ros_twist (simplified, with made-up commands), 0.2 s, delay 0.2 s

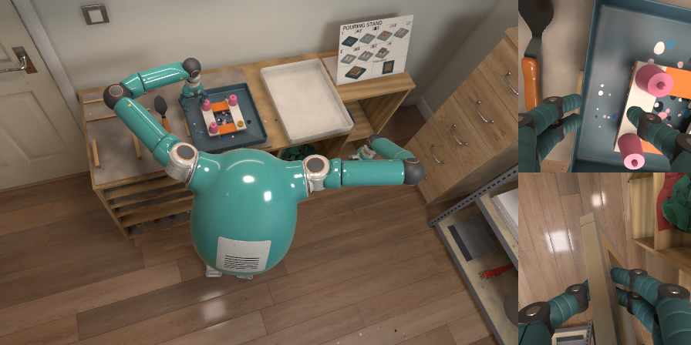R 302 -528 -14, 1 0 -100, 96 27 1, 8, tips 0 -13 144, 12 13 145, -12 11 146. L 457 245 134, -1 0 -100, 47 -88 0, 46, tips 0 32 146, 12 -31 147, -12 -31 147. Base. Camera -543 93 1476, 46 -10 -88, 3 -99 13

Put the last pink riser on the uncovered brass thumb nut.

right_twist: {linear: {x: 0.000, y: 0.000, z: 0.000}, angular: {x: 0.00, y: 0.00, z: 0.00}}
right_gripper: {position: 0.000}
right_thumb: {thumb_x: 0.000, thumb_y: 0.000, thumb_z: 0.000}
right_index: {index_x: 0.000, index_y: 0.000, index_z: 0.000}
right_middle: {middle_x: 0.000, middle_y: 0.000, middle_z: 0.000}
left_twist: {linear: {x: 0.160, y: 0.220, z: -0.001}, angular: {x: 0.01, y: 0.01, z: 1.80}}
left_gripper: {position: 0.046}
left_thumb: {thumb_x: 0.000, thumb_y: 0.000, thumb_z: 0.000}
left_index: {index_x: 0.000, index_y: 0.000, index_z: 0.000}
left_middle: {middle_x: 0.000, middle_y: 0.000, middle_z: 0.000}
cmd_vel: {linear: {x: 0.000, y: 0.000}, angular: {z: 0.00}}
